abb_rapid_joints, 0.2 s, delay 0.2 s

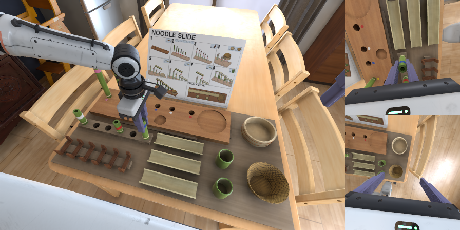R joints 128 56 -103 104 115 -103 48, 409 -285 1073, 0 0 -100, 0 -100 0, 128. L joints 104 43 -120 111 93 -68 -26, 419 197 819, 0 0 -100, -100 1 0, 24. Torso joints 317. Base. Head 14 52. Camera 143 18 1279, 60 15 -79, 24 -97 0
T_ROB_R: MoveAbsJ [128.4,56.2,-103.4,103.7,115.0,-103.2,47.9], vmax, fine, tool0;
T_ROB_R: g_MoveTo 128.0;
T_ROB_L: MoveAbsJ [104.0,43.1,-119.5,111.1,93.0,-68.0,-25.9], vmax, fine, tool0;
T_ROB_L: g_MoveTo 24.2;
Set_torso [317.2];
Set_base [0.0,0.0,0.0];
Set_head [14.1,52.0];

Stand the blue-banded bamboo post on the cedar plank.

T_ROB_R: MoveAbsJ [128.4,56.2,-103.4,103.6,115.0,-103.2,47.9], vmax, fine, tool0;
T_ROB_L: MoveAbsJ [107.9,43.2,-118.6,110.4,97.2,-70.6,-28.0], vmax, fine, tool0;
T_ROB_L: g_MoveTo 0.0;
Set_base [-0.2,0.0,0.0];
Set_head [14.2,51.8];
